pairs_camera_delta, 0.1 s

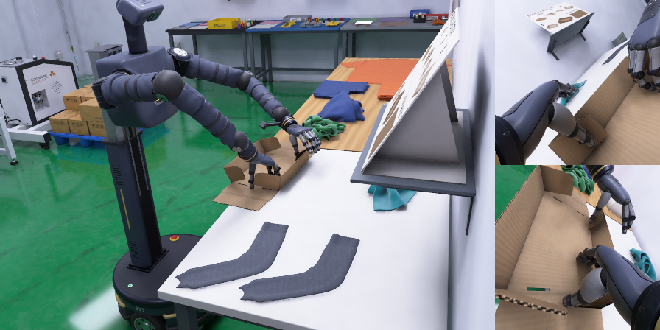R 54 59 1654, 8 90 42, 77 -32 55, 83, tips 15 -1 125, 22 95 126, 4 99 124, -13 97 121, -27 96 107. L 223 -41 1725, 32 94 -10, -34 22 92, 96, tips 16 13 123, 21 -106 124, 4 -106 125, -12 -107 121, -28 -105 102. Base. Camera 1575, -8 -90 -42

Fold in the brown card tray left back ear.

R: position x=-3 y=+12 z=+4 rotation rx=-0.9 ry=-0.8 rz=+1.7 thumb thumb_x=+0 thumb_y=-1 thumb_z=+0 index index_x=+0 index_y=+1 index_z=+0 middle middle_x=+1 middle_y=-3 middle_z=+1 ring ring_x=+0 ring_y=+0 ring_z=+0 little little_x=+0 little_y=+1 little_z=-1 | L: position x=+2 y=+2 z=-1 rotation rx=+0.0 ry=-0.1 rz=+0.0 thumb thumb_x=+0 thumb_y=-2 thumb_z=+1 index index_x=+0 index_y=+1 index_z=+0 middle middle_x=+0 middle_y=+0 middle_z=+0 ring ring_x=+0 ring_y=+0 ring_z=+0 | base forward=+0 left=+0 turn_left=+0.0
